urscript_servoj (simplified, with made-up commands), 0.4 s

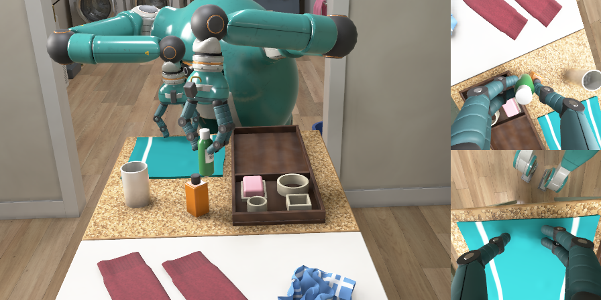R joints 115 34 -76 127 90 -89 -3, 304 18 830, 0 -1 -100, -50 87 -1, 50, tips 0 -34 146, 12 33 147, -12 33 147. L joints 113 78 -67 89 -88 92 -47, 602 313 969, 21 2 -98, 9 -100 0, 22, tips 0 19 145, 12 -20 146, -12 -20 146. Torso joints 369. Base. Camera 1402 868 1398, -77 -49 -42, -52 85 -4
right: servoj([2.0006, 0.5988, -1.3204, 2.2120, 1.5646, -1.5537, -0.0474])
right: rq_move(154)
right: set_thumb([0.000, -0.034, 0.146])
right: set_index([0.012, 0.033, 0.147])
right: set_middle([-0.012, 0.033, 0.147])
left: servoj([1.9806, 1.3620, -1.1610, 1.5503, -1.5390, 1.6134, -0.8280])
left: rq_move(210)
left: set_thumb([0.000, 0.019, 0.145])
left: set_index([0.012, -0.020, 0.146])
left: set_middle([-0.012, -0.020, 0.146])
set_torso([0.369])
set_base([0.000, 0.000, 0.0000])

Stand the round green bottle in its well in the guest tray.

right: rq_move(153)
left: servoj([1.8337, 1.6058, -1.1399, 1.7131, -1.4929, 1.5048, -0.9161])
left: rq_move(240)
left: set_thumb([0.000, 0.007, 0.141])
left: set_index([0.012, -0.010, 0.143])
left: set_middle([-0.012, -0.012, 0.143])
set_base([0.000, 0.000, 0.0002])
